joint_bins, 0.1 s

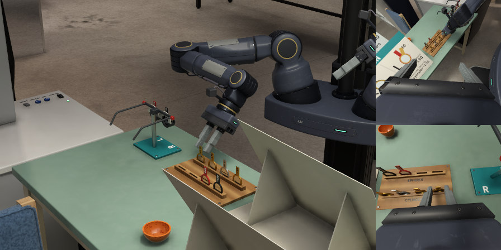R joints 52 78 76 119 43 -89 88, 531 -242 868, 62 -25 -74, -36 -93 1, 30. L joints -13 -6 -6 120 28 43 82, 398 105 1118, 40 -64 -65, -92 -24 -32, 110. Torso joints 505. Camera 1953 584 1686, -77 -48 -41, -52 85 -1

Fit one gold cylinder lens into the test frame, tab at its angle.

128 128 128 128 128 128 128 0 128 128 128 128 128 128 128 255 128
